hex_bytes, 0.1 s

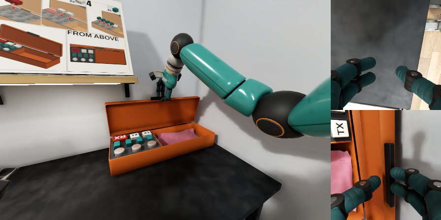R -17 72 523, -29 74 61, -32 -67 67, 12, tips 0 -16 145, 12 14 147, -12 14 146. L -249 229 67, -5 99 11, 41 13 -90, 26, tips 0 22 145, 12 -22 146, -12 -21 146. Base. Head -25 15. Camera 329, 0 26 97, 100 0 0

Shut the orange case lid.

7FE7E27E87C77FC810EA2800800800800800800800800800800800800800800800CA0800800800800800800800800800800800800800800
